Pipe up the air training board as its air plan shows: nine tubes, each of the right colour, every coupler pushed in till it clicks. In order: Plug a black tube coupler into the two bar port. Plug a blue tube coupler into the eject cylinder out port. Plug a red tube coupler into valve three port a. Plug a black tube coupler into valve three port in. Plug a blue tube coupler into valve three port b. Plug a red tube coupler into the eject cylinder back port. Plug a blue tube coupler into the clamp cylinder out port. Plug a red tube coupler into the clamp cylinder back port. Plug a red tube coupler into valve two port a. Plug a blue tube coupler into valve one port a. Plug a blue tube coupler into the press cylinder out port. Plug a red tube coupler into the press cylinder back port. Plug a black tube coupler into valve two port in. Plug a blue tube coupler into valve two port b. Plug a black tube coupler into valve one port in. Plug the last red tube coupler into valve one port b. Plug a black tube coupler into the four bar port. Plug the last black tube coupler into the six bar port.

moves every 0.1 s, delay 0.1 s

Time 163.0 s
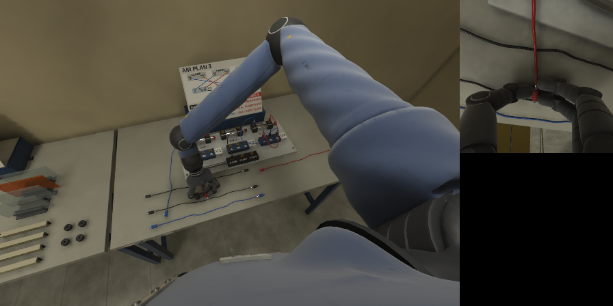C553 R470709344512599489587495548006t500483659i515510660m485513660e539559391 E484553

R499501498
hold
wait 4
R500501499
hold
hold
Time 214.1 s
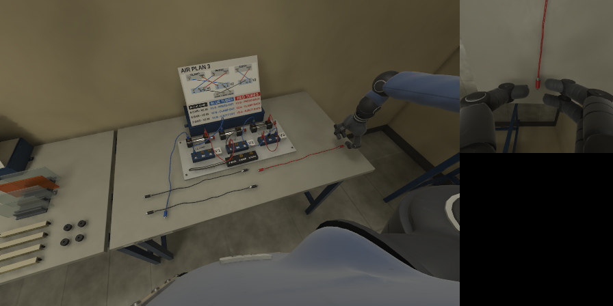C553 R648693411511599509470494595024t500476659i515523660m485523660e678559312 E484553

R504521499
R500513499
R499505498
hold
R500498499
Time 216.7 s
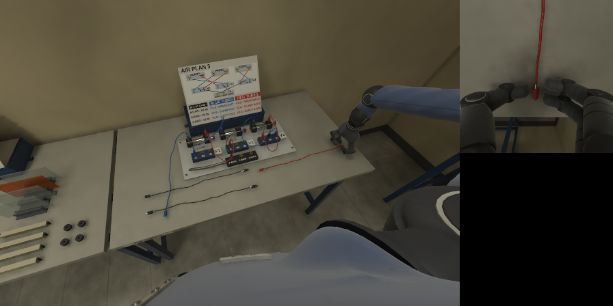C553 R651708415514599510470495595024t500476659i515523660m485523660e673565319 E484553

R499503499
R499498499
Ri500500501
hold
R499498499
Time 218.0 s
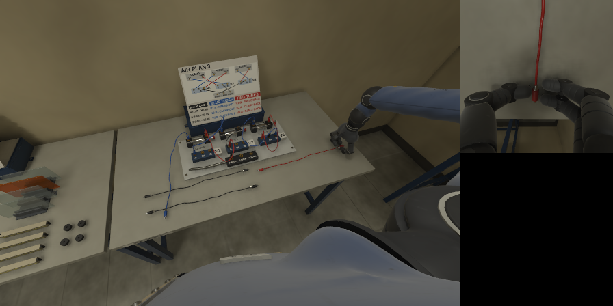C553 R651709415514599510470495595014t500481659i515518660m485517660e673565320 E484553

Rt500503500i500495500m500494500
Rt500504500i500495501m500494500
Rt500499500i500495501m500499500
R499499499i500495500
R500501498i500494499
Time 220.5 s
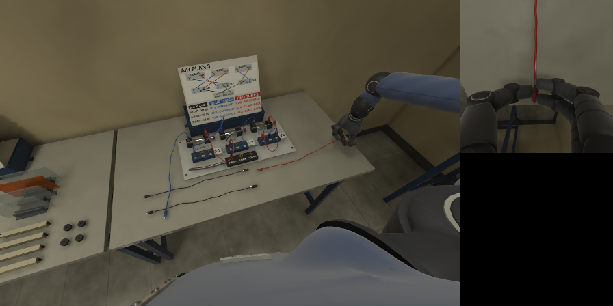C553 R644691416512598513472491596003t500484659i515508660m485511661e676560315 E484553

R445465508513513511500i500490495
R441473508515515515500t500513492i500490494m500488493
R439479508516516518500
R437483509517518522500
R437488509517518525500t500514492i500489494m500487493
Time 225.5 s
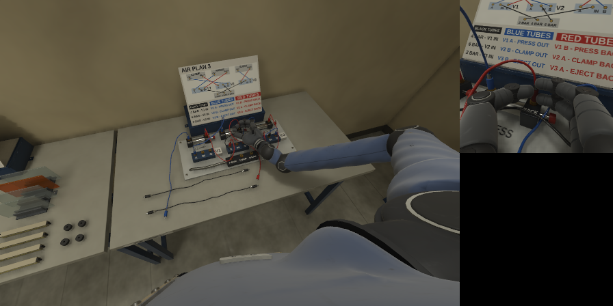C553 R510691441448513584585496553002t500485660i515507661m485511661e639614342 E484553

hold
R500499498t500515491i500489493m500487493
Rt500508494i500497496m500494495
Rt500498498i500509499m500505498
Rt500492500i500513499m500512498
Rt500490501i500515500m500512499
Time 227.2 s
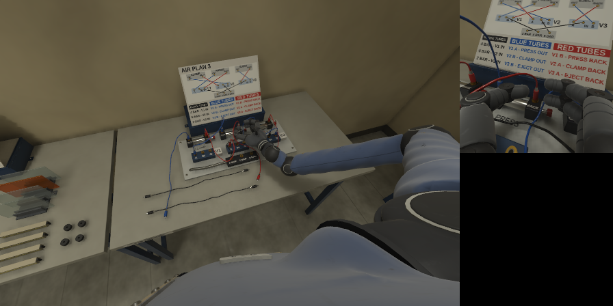C553 R515684431449514585585496552025t500476659i515523660m485524660e645610338 E484553

R516480446501499499500e525487478
R509467455504498494500e524481483
R499455467507497487500e519477490
R486459478512495477500e510482498
R478469485515493470500e501489505
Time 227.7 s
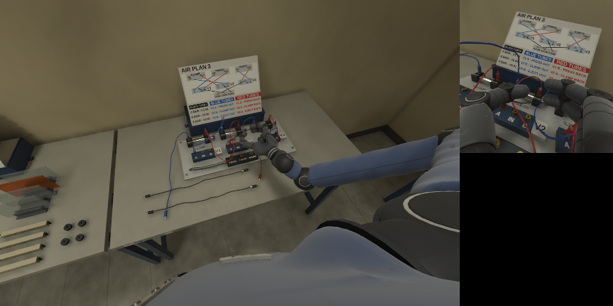C553 R519667409448516584582479554024t500476659i515523660m485523660e657600330 E484553

R477480487516493467500e497495508
R478485487517492466500e495497508
R479489486516491466500e494498508
R479491487516490467500e493498509
R481493488516490467500e494498509
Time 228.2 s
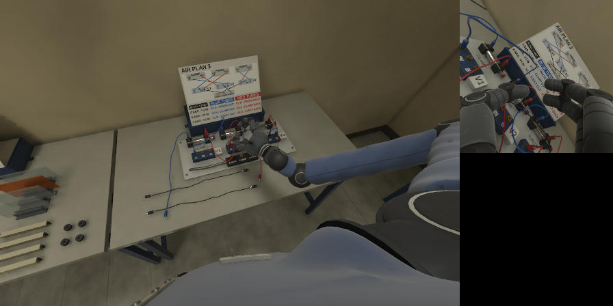C553 R507659402448523582541422548024t500476659i515523660m485522660e655598334 E484553

R482494489516490467500e494498509
R482495488515489467500e494497509
R482495488515488467500e494495510
R483496489515487468500e494494510
R483496489515487468500e493494511
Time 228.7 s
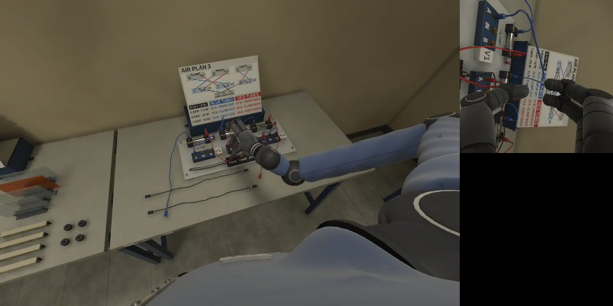C553 R498657396448532579477405522024t500476659i515523660m485522660e650598339 E484553

R483496489515486468500e492493512
R483497489514485468500
R483497490514485468500
R483496489514484469500e492489513
R483496489514483469500e491484516
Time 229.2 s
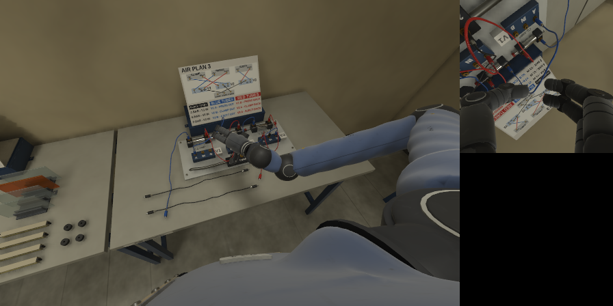C553 R489656391448541575425435484024t500476659i515523660m485522660e644597346 E484553

R483497489514482469500e491482516
R482498488513481470500e490480517
R482497488512481471500e489475519
R482497488512480471500e486470522
R482498488511480472500e481467525
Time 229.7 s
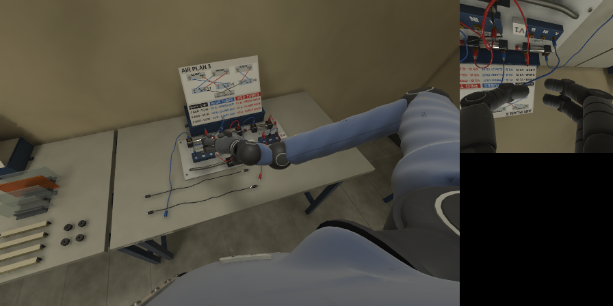C553 R480655385449551569417493445024t500476659i515523660m485522660e637590356 E484553

R483499489510481475500e479465526
R484499489508482477500e475465527
R485500489507482478500e467462528
R484500489506482478500e458462532
R483500490505482479500e451463531
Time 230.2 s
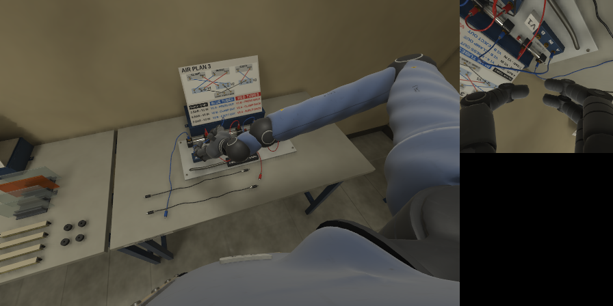C553 R471655380451561562449538423024t500476659i515523660m485522660e623574370 E484553

R479500488505480477500e438459533
R474500485504477475500e427454532
R466501482499479476500e424471528
R459503477493482478500e425491521
R454505474488487481500e423490517
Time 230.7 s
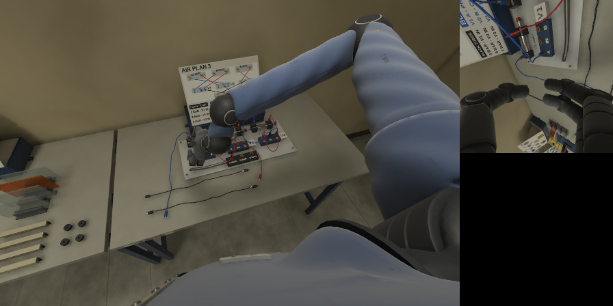C553 R458656372456576547502554416024t500476659i515522660m485522660e591557386 E484553

R450508471484493485500e423488513
R446511469481496487500e426492507
R445515469480497488500
R446520469481497489500
R449528470483497491500
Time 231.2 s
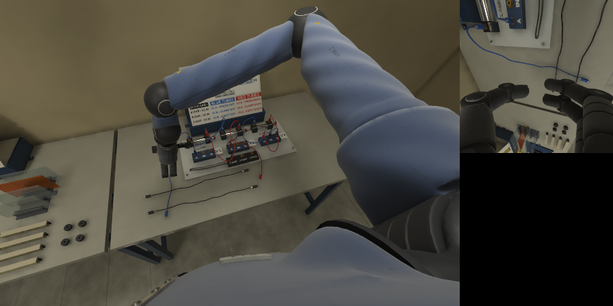C553 R431664356473595516524522405024t500476659i515522660m485522660e550554392 E484553

R454535473486498492500
R459541477489498493500
R465544480491499495500e460532488
R473544484494499498500
R481541488497499499500e482535489
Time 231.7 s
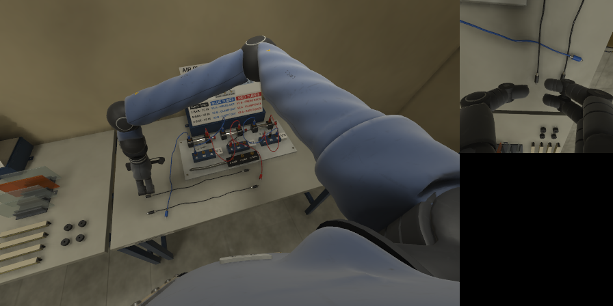C553 R410685342487599492529497404024t500476659i515522660m485522660e521569386 E484553

R488536492e491536490
R494531495
R497523497
R499515498
R499506499
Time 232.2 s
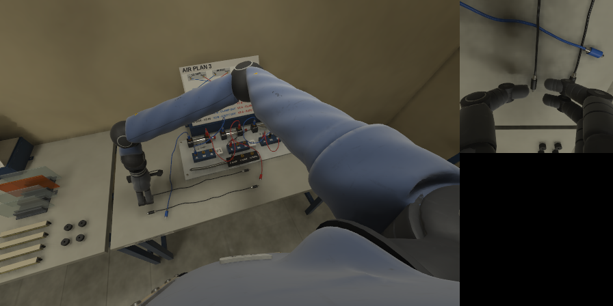C553 R405702339487599490530494405024t500476659i515522660m485522660e514585381 E484553

hold
hold
hold
R500500499
R500502500500501500500
R500503500500502500500
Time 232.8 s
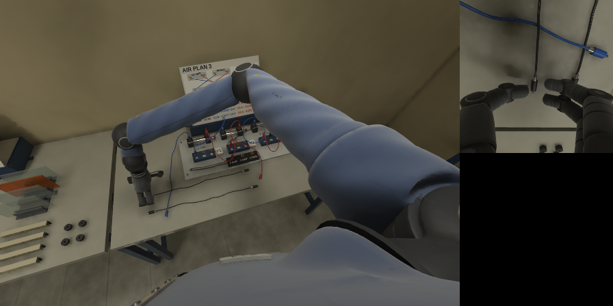C553 R405703339487599491529495405024t500476659i515522660m485522660e514586381 E484553

R501503500500503500500
R502504500500504500500
R502504500500503500500
R501503499500502500500
R500503499500502500500
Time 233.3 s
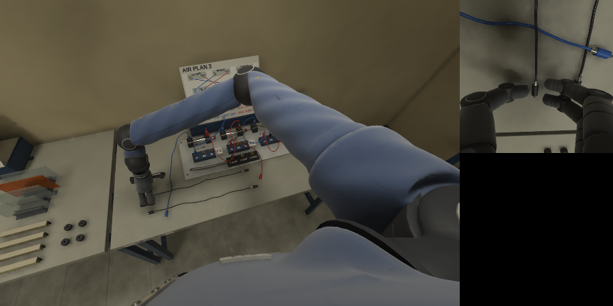C553 R406706340486599491524495403024t500476659i515522660m485522660e515588381 E484553

R500504500
R500504500
R499504499
R499504498
R499504498
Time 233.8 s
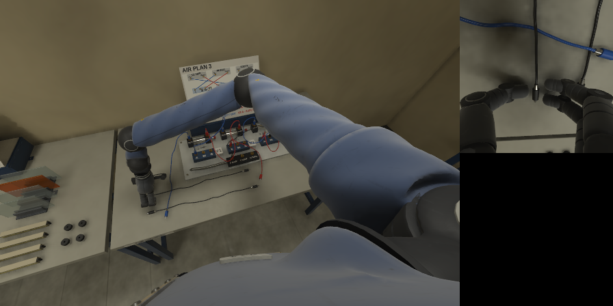C553 R406709340486599491523494403024t500476659i515522660m485522660e516590380 E484553

R499499499
Ri500501501
hold
R500499499
hold
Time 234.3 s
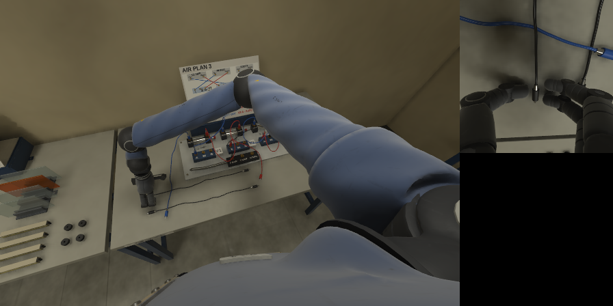C553 R406709340486599491523494403024t500476659i515522660m485522660e516590380 E484553

hold
Rt500504500i500496500m500495500
Rt500505500i500495500
Ri500495500m500495500
Rt500504500i500495500m500495500
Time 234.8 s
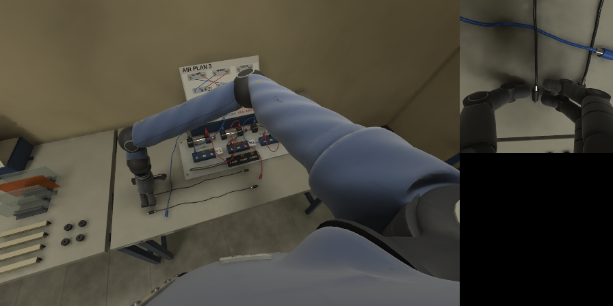C553 R406709340486599491523494403016t500480659i515519660m485518660e516590380 E484553

Rt500503500i500495500m500495500
Rt500503500i500495500m500495500
Rt500504500i500495500m500494500
Rt500504500i500495500m500494500
R499500499t500499499i500495500m500500499
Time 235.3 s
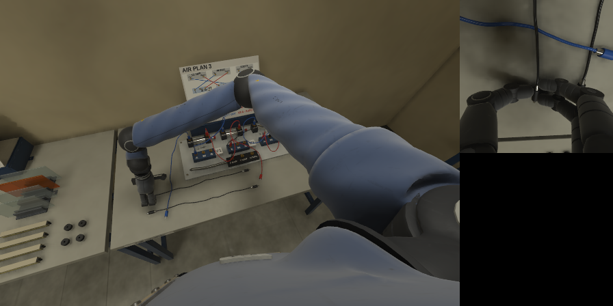C553 R406709340486599491523494403005t500484659i515512660m485512661e516590380 E484553

R499501499i500495500
Rt500501499i500499500m500498499
R500501499t500505498i500499499m500495499
Ri500499499
R500502499
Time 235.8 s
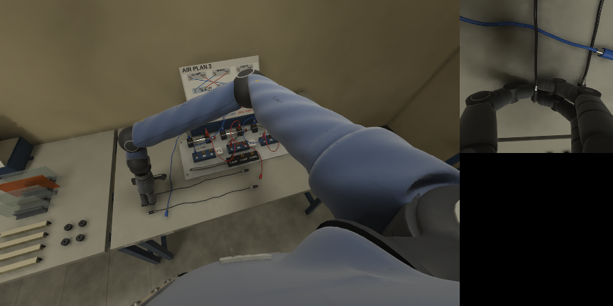C553 R406709340486599491523494403004t500484659i515509660m485511661e516590380 E484553

Rt500505498m500496498
R500501499i500498499m500495498
Rt500505498i500497499
hold
Rt500506497i500496498m500494497
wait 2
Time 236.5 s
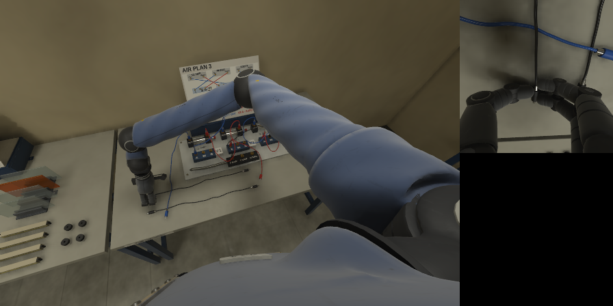C553 R406709340486599491523494403004t500484658i515509659m485511661e516590380 E484553

Rt500508496m500493496
hold
Ri500494497m500492496
hold
R500497499t500509495m500491495
R500489499
R502478500t500510494i500493496m500490495
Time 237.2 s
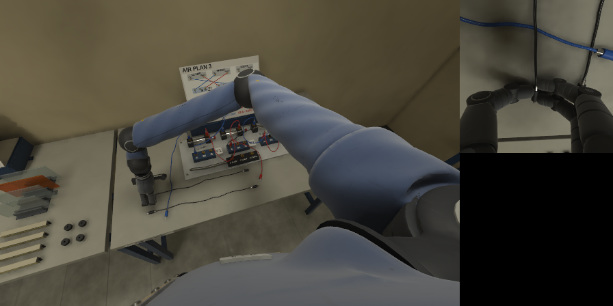C553 R406709340486599491523494403003t500485658i515509659m485511661e516590380 E484553

R507466503501503501500
R513457508501507502500t500511494i500492496
R523453514500517504500
R531453520499526506500t500512493m500489493
R535462521497532509500t500513493i500491495m500488493e566493510
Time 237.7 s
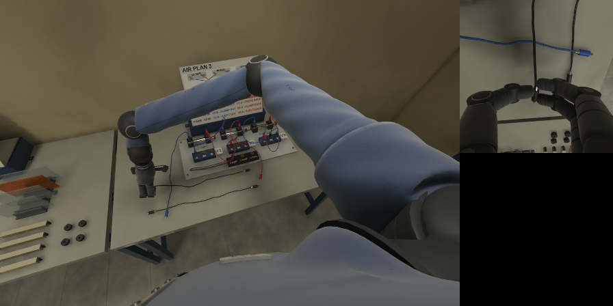C553 R412690345481598495509496401003t500485659i515509660m485511661e528581386 E484553

R535471521496535510500
R533479521495536511500
R531485519494536512500t500514491i500490494m500486492
R529489518493535513500
R528491518491534515500e571518485
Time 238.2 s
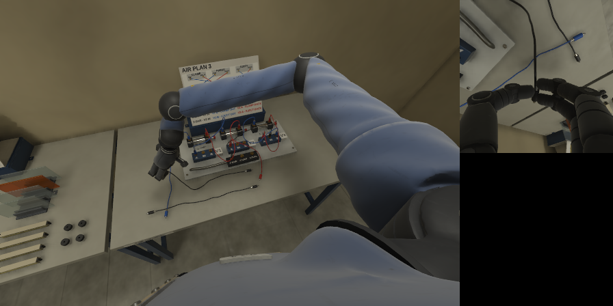C553 R430675357463593506449485416003t500485659i515509660m485512661e563582387 E484553

R529494517490534516500
R528494516489533516500
R527496516488531517500
R526497517487531519500
R527498516485530520500e569523460
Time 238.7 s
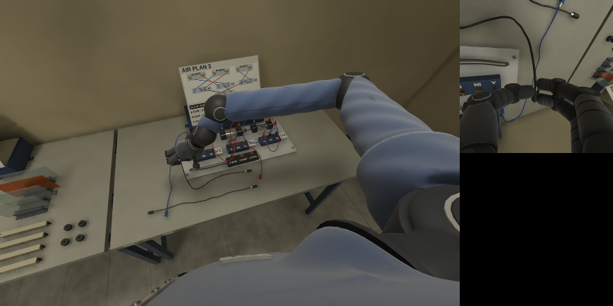C553 R444671367445582518419453466003t500485659i515509660m485512661e598593377 E484553

R527498516485528520500e564520458
R526499516484527521500e560519456
R526500517483527523500e557516454
R527500517482526524500
R527500517481524524500
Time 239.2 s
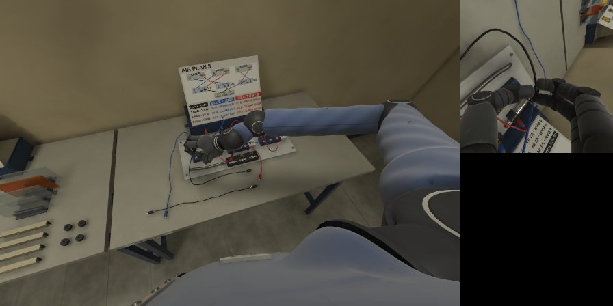C553 R458669377431566529440425527002t500485659i515508659m485512661e629603356 E484553

R528501518480522525500
R528502518480521525500
R530503519479519526500
R531503520479518527500e527501468
R533504522478516527500
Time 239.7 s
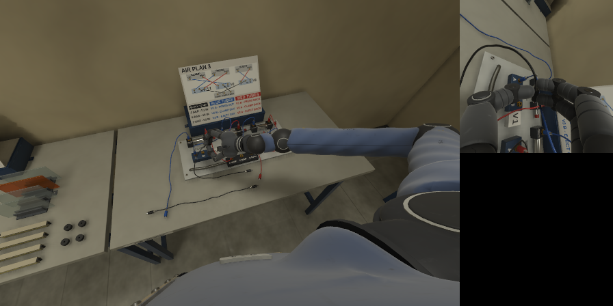C553 R473670388420546538495431572002t500485659i515508659m485511661e649607336 E484553

R535505524477515527500
R539507527478513527500
R543510529479511526500
R542515528483508521500
R537518525489505514500e505503490
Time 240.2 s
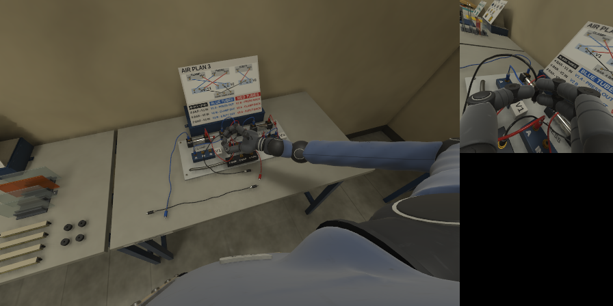C553 R494672403414523545540477588002t500485659i515508659m485511661e659607323 E484553

R527522518494503508500e500505496
R517524512498502504500
R508522505
R502517501t500511493i500492496m500489494
R500509500t500511494i500493496
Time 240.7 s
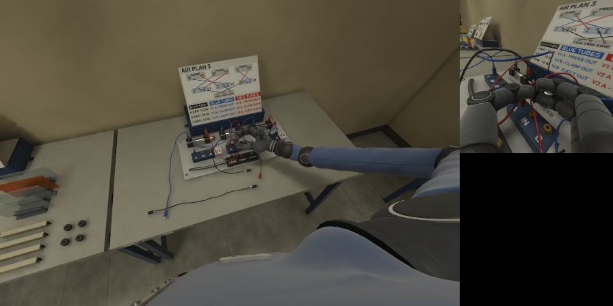C553 R507684412413516547547494588002t500485659i515508659m485511661e659610320 E484553

hold
hold
hold
hold
hold
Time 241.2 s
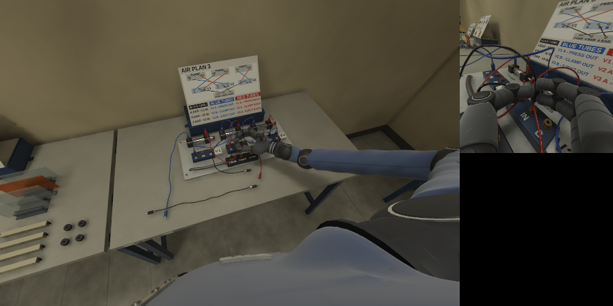C553 R507687413414516548547493588002t500485659i515508660m485511661e658611320 E484553

hold
hold
hold
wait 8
R500500502
R501501504
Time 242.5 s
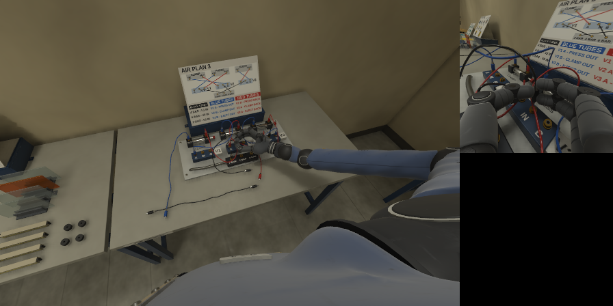C553 R507687413414516548547493588002t500485659i515508660m485511661e658611320 E484553

R501503504499500500500
R500506503
R499507501
R498505497500500500500
R497502495
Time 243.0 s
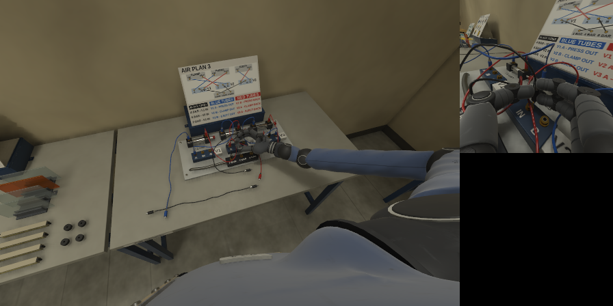C553 R508690415413516547547494588002t500485659i515508660m485511661e657613320 E484553

R497500494
R498499495
R499499497
hold
hold
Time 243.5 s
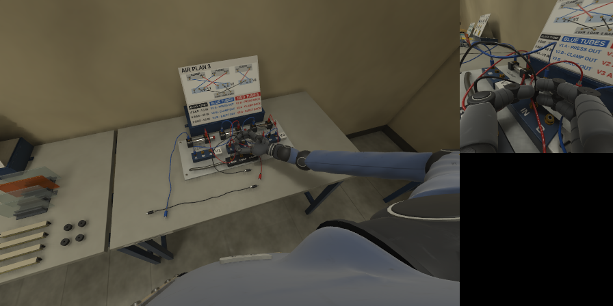C553 R507691413413516547547494588002t500485659i515508660m485511661e657614320 E484553

R499500499
R498502498501500500500
R498504498
R499505498501500500500i500492496
R499506499t500512492i500491495m500487493
R499507499t500514491i500490494m500486492
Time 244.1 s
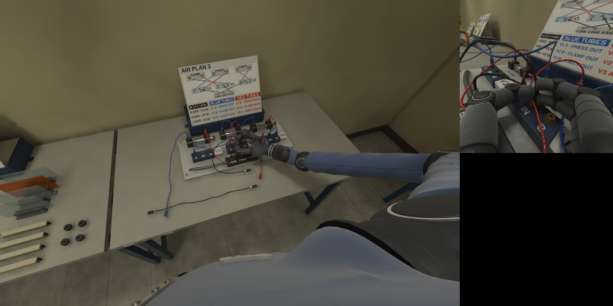C553 R506692413413515548547493588002t500485659i515508660m485512661e656615320 E484553

R500508498
R499508498
R499508498
R499499499
hold
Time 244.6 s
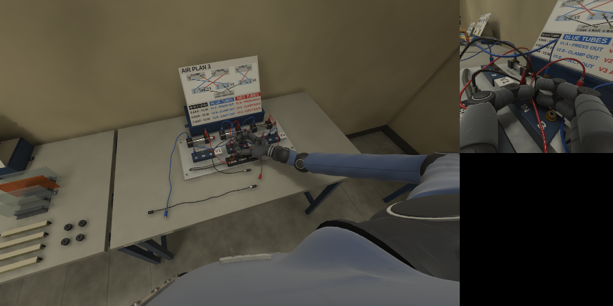C553 R506694414413515548547493588002t500485659i515509660m485512661e655617320 E484553

R499499499
hold
hold
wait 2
R499499498t500509493i500495496m500492494
Rt500499497i500506499m500503497
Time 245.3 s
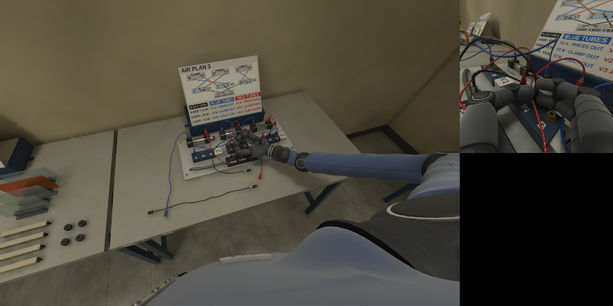C553 R507693413413515548547493588002t500485659i515509660m485512661e656616319 E484553

Rt500492500i500513500m500510499
Rt500490501i500514501m500511500
Rt500490502
Rt500493501i500504501m500504500
Rm500501500
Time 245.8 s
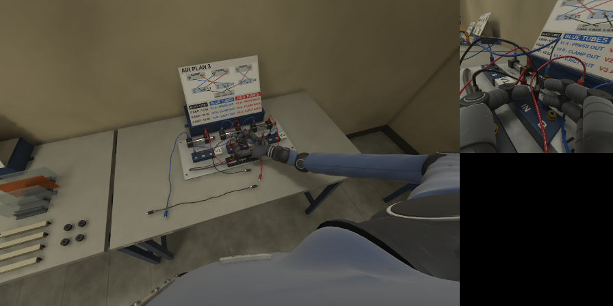C553 R507693413413515548547493588025t500475659i515523660m485522660e656616319 E484553

hold
hold
R501498498t500501500
R509497493
R518495487
R528491479t500502500
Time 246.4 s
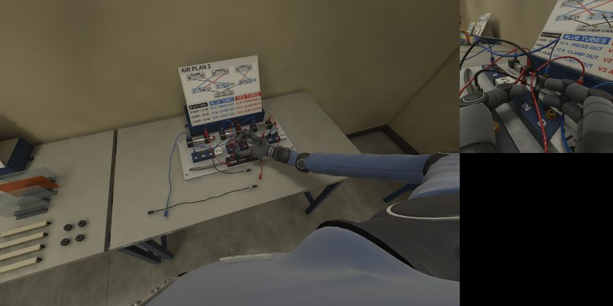C553 R508693412413516548547493588027t500474659i515523660m485523660e657615318 E484553

R533487471
R539484464
R538480461501499500500e528460480
R524466466502499499500e524457486
R503454474505498496500
